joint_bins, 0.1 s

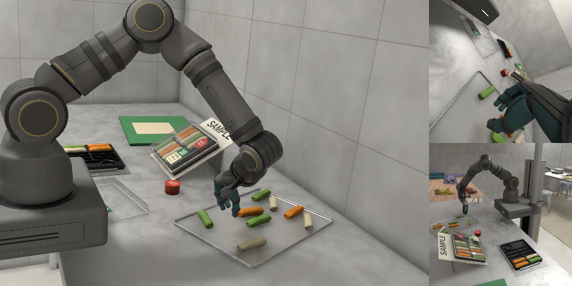R joints -5 46 -35 101 -112 -79 12, 450 -42 71, 22 12 -97, -17 98 9, 24, tips 11 17 105, 18 53 106, 3 53 106. Torso joints 569. Base. Camera 13 -848 510, 41 86 -30, 91 -41 9

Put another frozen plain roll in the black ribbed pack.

136 138 129 115 129 124 127 77 128 128 128 128 128 128 128 128 128 128 128 128 128
